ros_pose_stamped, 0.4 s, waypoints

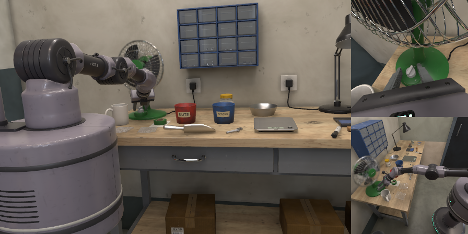R 862 51 215, 69 38 -61, 48 -88 -1, 48. Camera -740 -514 520, 95 23 -21, 22 -97 -6
pose: {position: {x: 0.8624, y: 0.0513, z: 0.2151}, orientation: {x: -0.870, y: -0.218, z: -0.427, w: 0.112}}
gripper: {position: 0.0483}

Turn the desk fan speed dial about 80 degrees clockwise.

pose: {position: {x: 0.8636, y: 0.0518, z: 0.2149}, orientation: {x: -0.869, y: -0.217, z: -0.432, w: 0.108}}
gripper: {position: 0.0083}
